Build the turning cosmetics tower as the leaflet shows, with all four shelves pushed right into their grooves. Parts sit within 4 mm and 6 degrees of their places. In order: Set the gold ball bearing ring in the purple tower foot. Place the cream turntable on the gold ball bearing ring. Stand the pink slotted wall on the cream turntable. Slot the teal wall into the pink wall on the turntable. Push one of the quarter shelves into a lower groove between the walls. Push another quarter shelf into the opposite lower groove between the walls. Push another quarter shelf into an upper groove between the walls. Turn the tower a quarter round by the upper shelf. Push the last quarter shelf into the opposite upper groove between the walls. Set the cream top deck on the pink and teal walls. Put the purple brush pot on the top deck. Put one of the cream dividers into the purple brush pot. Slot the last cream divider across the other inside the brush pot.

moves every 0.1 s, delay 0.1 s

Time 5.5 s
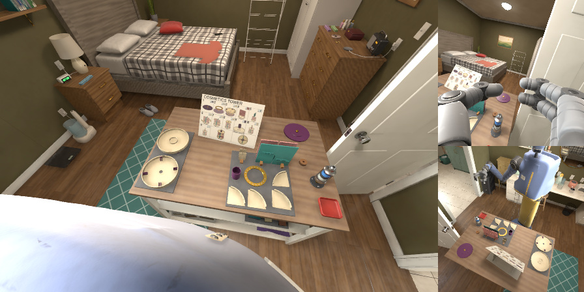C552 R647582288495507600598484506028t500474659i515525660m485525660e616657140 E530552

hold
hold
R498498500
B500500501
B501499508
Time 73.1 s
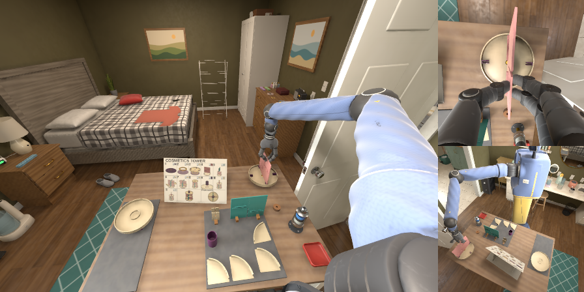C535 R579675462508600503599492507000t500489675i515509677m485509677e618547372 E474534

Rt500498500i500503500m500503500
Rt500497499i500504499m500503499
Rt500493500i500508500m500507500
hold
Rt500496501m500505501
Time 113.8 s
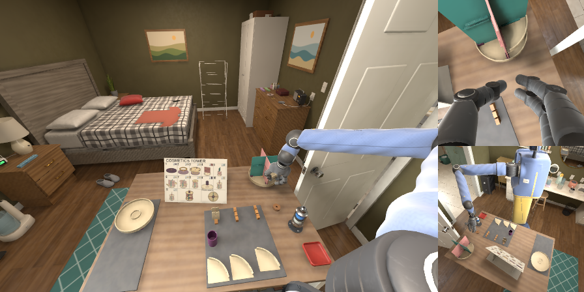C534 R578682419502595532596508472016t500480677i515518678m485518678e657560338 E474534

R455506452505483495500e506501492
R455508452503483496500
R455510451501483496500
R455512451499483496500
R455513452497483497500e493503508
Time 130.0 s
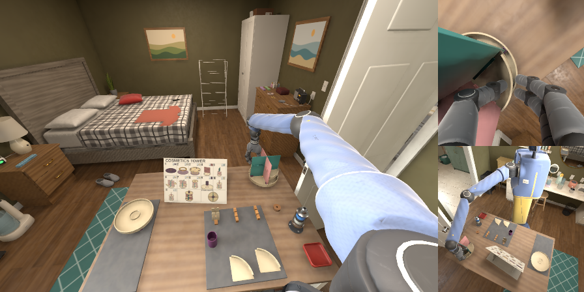C535 R561701484504600496425506566014t500481676i515517678m485517677e579573388 E474534

R495480501
R489472506
R483471510500499500500t500499500i500501500m500501500
R473467510504491499500
R467464508508482499500
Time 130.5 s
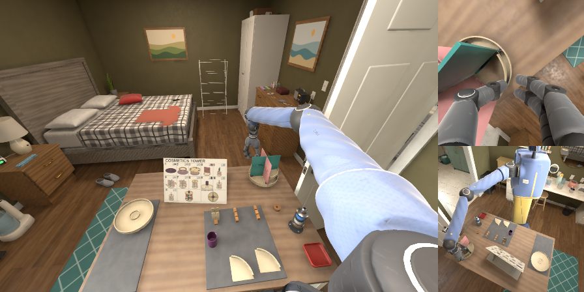C535 R555686488504600499422504562015t500481676i515518678m485518677e578564389 E474534

R466465500511475499500
R467466494512471499500e537476488
R470470486512468498500e540475485
R471474479512466496500e542482483
R476482469510466494500e542489482
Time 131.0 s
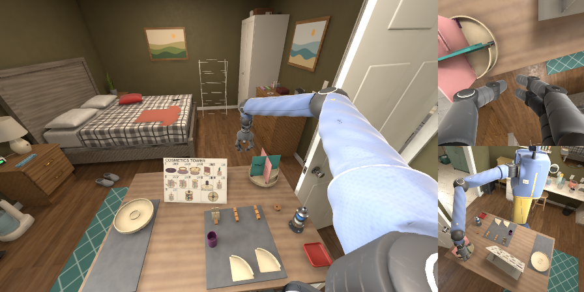C535 R540670485503598520402499520015t500480676i515518678m485518678e591550385 E474534

R480490461508466492500e540490481
R484498454506466491500
R487501449505467489500
R489503446505467488500
R489503446505466488500e541509477
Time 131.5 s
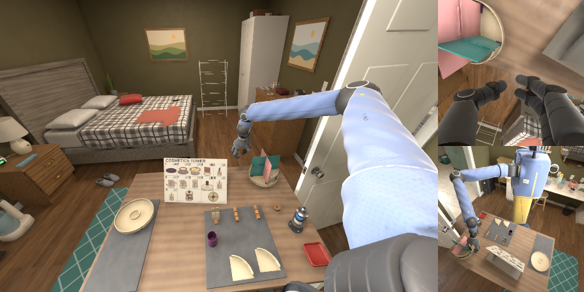C535 R533666463502593536410517460015t500480676i515518678m485518678e607543379 E474534

R490503446505466488500e543514475
R491504446505467488500e540510475
R490504447504467489500
R490507446503466489500e541514472
R493509447503466490500e547523467
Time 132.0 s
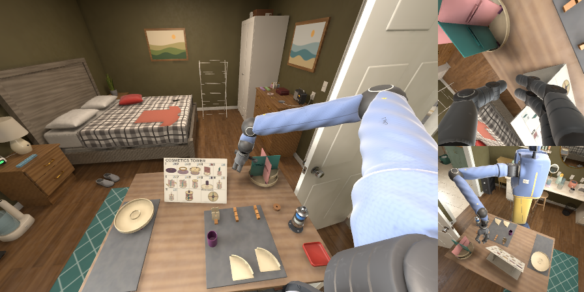C534 R528666435497589545455539420015t500480676i515518678m485518678e620544371 E474534

R494512448503465490500e547524465
R496514449502465490500e545520464
R496515450501465491500e545518462
R497517451500465492500e545516460
R498521450500465492500e543516460
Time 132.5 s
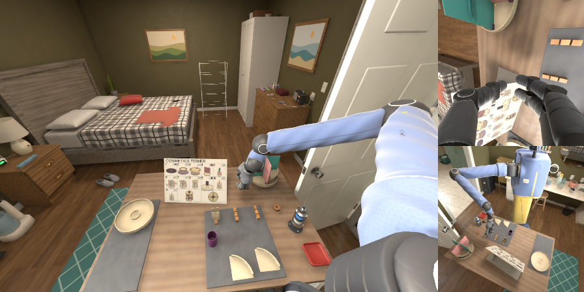C534 R527673408484588544518546413015t500480676i515518678m485518678e634553363 E474534

R499522451499465492500e539514462
R499524452498464492500e535513464
R499525453497464492500
R499525453497464492500
R500525452498464492500
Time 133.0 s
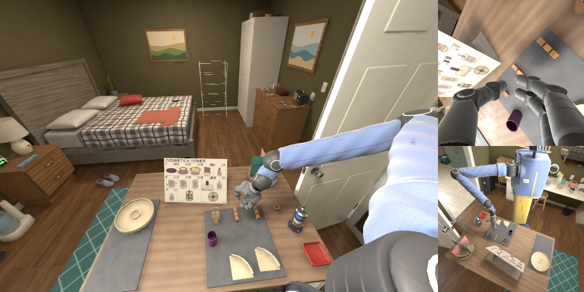C534 R526684382474592529573538443015t500480676i515518678m485518678e643557355 E474534

R500526452498464492500
R499525452497465492500e510507489
R499525452497465492500e505505495
R498525453497465492500e499507500
R498526452498464491500e494510507
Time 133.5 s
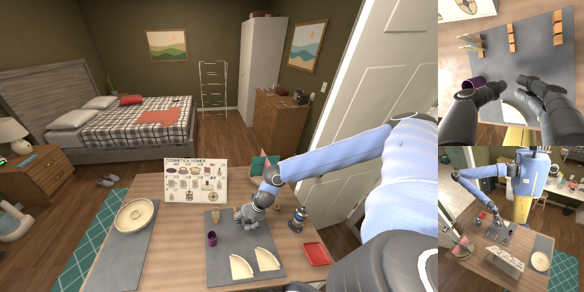C534 R527697356475596510597525499015t500480676i515518678m485518678e640561358 E474534

R498524452498465492500e488508510
R499524453498466492500e484511512
R498520460498470492500e489519509
R498518466498475493500e498529500
R499513474498482495500e507526492
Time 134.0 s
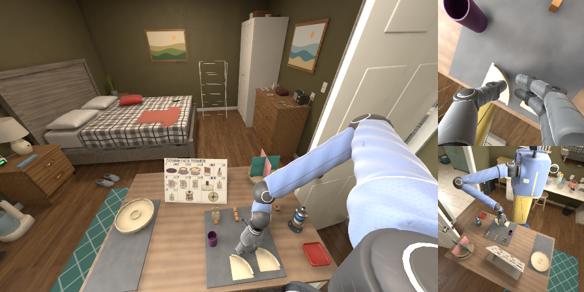C534 R528708332488599496583512554015t500480676i515518678m485518678e624568371 E474534

R499509481499487497500e514519488
R498505491499493498500e518511486
Re521504485
hold
hold
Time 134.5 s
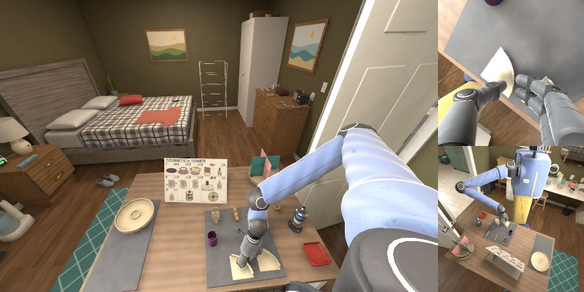C534 R529711326493600493574510567015t500480676i515518678m485518678e619577373 E474534

hold
R498501500500500500500
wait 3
R499507500e526506480
R501514500499499500500e531511476
R502518500e529511477
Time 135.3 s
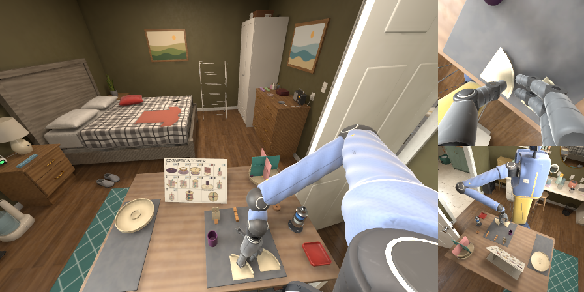C534 R529714326493599493573510567015t500480676i515518678m485518678e621581371 E474534

R500517501
R499515501
R498512500
R498508500
hold
